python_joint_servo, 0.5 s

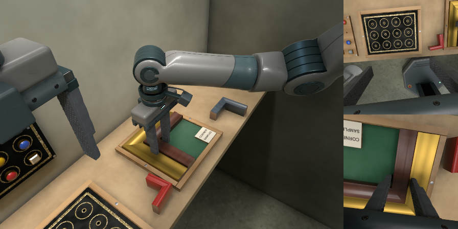R joints 36 5 -38 73 25 -99 39, 632 -74 35, 0 0 -100, 6 100 0, 43. L joints 80 46 -83 112 -96 93 -114, 564 231 300, 0 0 -100, 0 -100 0, 128. Torso joints 945. Base. Camera 342 271 553, 43 -61 -67, -84 -54 -5
right.servo_j([0.632, 0.089, -0.672, 1.275, 0.443, -1.736, 0.675])
right.gripper.move(0.043)
left.servo_j([1.398, 0.795, -1.443, 1.948, -1.683, 1.617, -1.998])
left.gripper.move(0.128)
torso.move(0.945)
base.move(0.000, 0.000, 0.000)

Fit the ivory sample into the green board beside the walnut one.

right.servo_j([0.643, 0.167, -0.625, 1.363, 0.490, -1.809, 0.639])
right.gripper.move(0.045)
left.servo_j([1.398, 0.793, -1.443, 1.948, -1.683, 1.618, -1.997])
